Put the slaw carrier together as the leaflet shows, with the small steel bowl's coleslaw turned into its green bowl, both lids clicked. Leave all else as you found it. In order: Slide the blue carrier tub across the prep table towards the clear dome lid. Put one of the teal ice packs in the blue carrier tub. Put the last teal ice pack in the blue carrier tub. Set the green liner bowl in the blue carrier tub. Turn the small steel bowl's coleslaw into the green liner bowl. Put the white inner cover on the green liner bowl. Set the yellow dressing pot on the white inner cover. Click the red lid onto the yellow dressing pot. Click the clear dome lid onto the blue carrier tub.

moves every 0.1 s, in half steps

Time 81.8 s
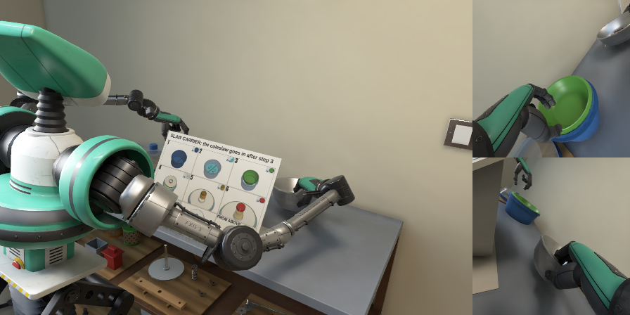C520 R556632505487590542473456586000t516544623i520559625m504554624r488553621l473558609e506617419 L448609583522597511414524455040t515481624i523426625m507426625r490460566l479461559e333571552

hold
hold
hold
hold
hold
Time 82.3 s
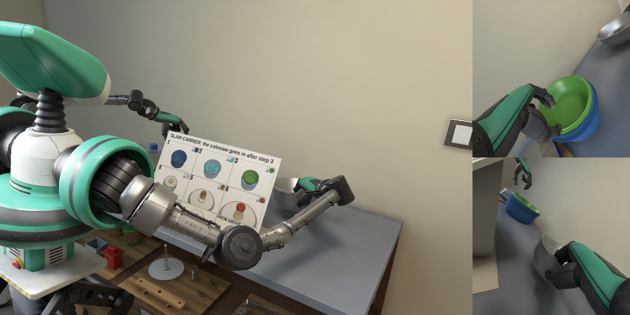C520 R556632505487590542473456586000t516544623i520559625m504554624r488553621l473558609e506617419 L448609583522597511414524455040t515481624i523426625m507426625r490460566l479461559e333571552

hold
R498470500
R498442500e512478497
R500416500
R498400498
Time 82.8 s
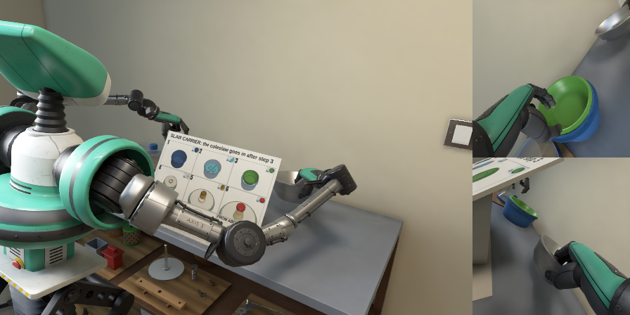C520 R556623505487590541473457586000t516544623i520559625m504554624r488553621l472558609e508613419 L448609583522597511414524455040t515481624i523426625m507426625r490460566l479461559e333571552

R498390498504500500500
R500392498
R500394498
R498398498
R498416500
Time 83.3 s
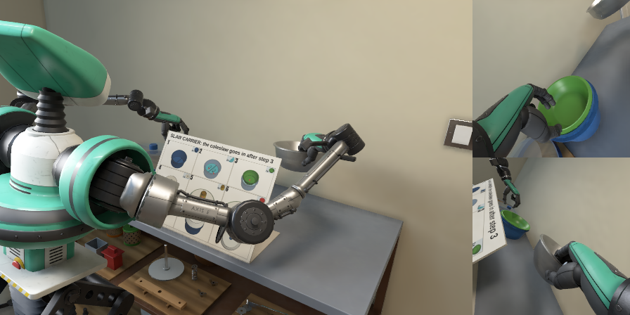C520 R556595505487590542473456586000t516544623i520559625m504554624r488553621l473558609e512601424 L448609583522597511414524455040t515481624i523426625m507426625r490460566l479461559e333571552

R498438500
R500464498
hold
hold
hold
